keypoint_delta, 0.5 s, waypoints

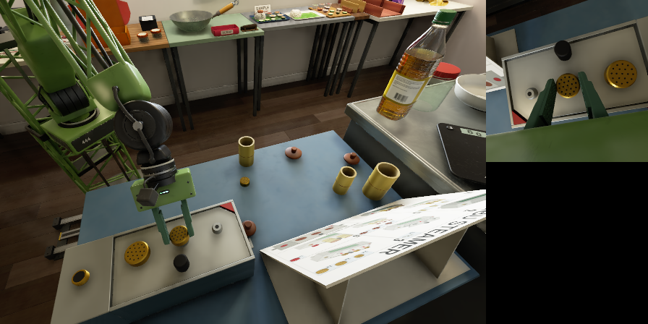R -138 452 209, 19 83 -53, -94 0 -34, 39. Base. Camera 1508, -1 72 69, 100 1 0

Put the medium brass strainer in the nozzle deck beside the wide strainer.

R500517500492499496509499502
